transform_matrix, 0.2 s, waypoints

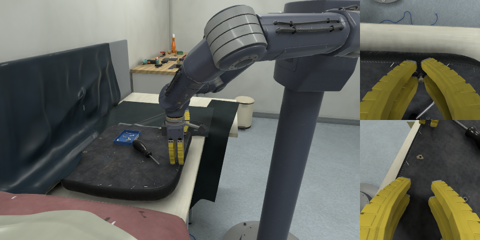R 521 3 95, 1 77 -64, 100 1 2, 31. L 530 207 84, -5 0 -100, 8 100 0, 6. Camera 548 957 563, -3 -92 -39, -100 3 1
right matrix: -0.025 1.000 0.009 0.521 0.639 0.009 0.769 0.003 0.769 0.025 -0.639 0.095; gripper: 0.031
left matrix: -0.995 0.084 -0.046 0.530 0.083 0.997 0.004 0.207 0.046 0.000 -0.999 0.084; gripper: 0.006

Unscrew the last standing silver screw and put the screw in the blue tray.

right matrix: -0.016 1.000 0.004 0.521 0.640 0.007 0.768 0.003 0.768 0.015 -0.640 0.089; gripper: 0.030
left matrix: -0.996 0.069 -0.049 0.530 0.069 0.998 0.006 0.207 0.049 0.002 -0.999 0.081; gripper: 0.000
